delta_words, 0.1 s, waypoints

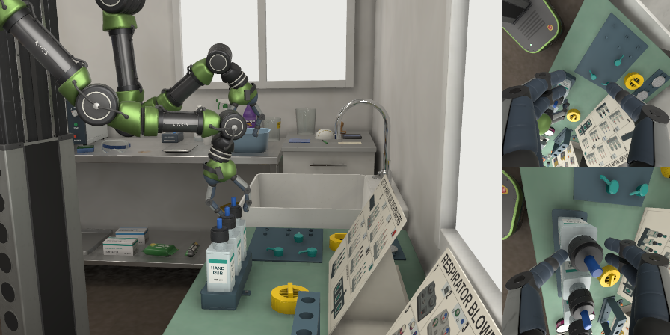R -57 415 1429, 30 95 1, 95 -30 4, 50, tips 0 -35 146, 12 33 147, -12 33 146. L -27 233 1631, 0 100 0, 94 0 34, 54, tips 0 36 145, 12 -35 146, -12 -35 146. Base. Camera 592, 0 20 98, 100 2 0

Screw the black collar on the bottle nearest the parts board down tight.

R right 1 near 1 ccw 56 open 1t500500500i500500500m500501500 L right 0 tipaway 0 open 1t500500500i500499500m500498500 B500500500
